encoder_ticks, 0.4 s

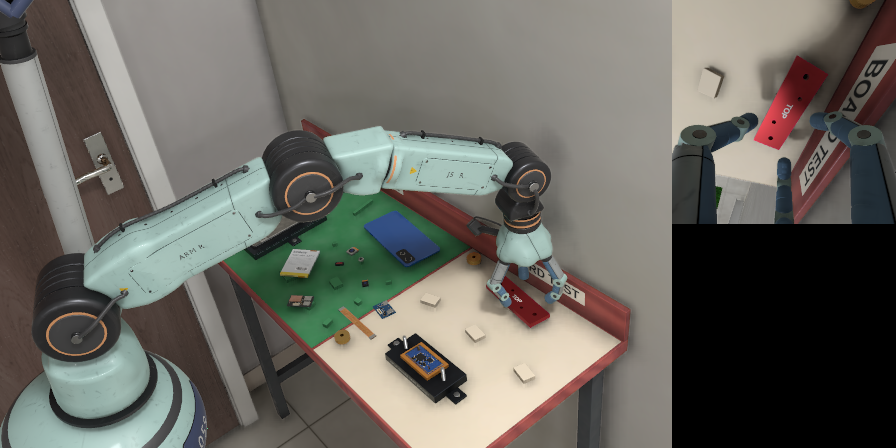R joints -10 60 47 -1 64 -9, 663 121 52, 2 1 -100, 94 33 2, 67, tips 0 -41 146, 36 21 147, -36 21 146. Torso joints 281. Base. Camera 400 -815 959, -3 81 -59, 98 -9 -18
1935,2734,2579,2035,2779,1946,67,0,-41,146,36,21,147,-36,21,146,281,0,0,2048

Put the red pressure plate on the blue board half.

1935,2750,2552,2038,2789,1922,68,0,-42,146,37,21,147,-36,21,146,281,0,0,2048
